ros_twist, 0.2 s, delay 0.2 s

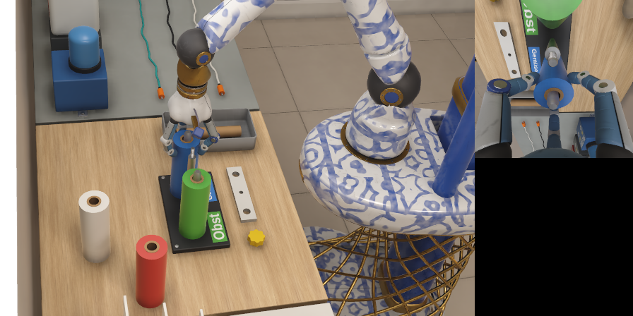R 496 54 157, 2 1 -100, 92 -39 1, 50, tips 0 -34 146, 28 17 147, -29 17 147. Base. Camera 597 1152 1212, -14 -70 -70, -99 9 11

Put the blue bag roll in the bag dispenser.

twist: {linear: {x: 0.000, y: 0.001, z: 0.011}, angular: {x: 0.00, y: 0.00, z: 0.00}}
gripper: {position: 0.063}
thumb: {thumb_x: 0.000, thumb_y: -0.026, thumb_z: 0.000}
index: {index_x: 0.031, index_y: 0.016, index_z: 0.000}
middle: {middle_x: -0.030, middle_y: 0.013, middle_z: 0.000}
cmd_vel: {linear: {x: 0.000, y: 0.000}, angular: {z: 0.00}}
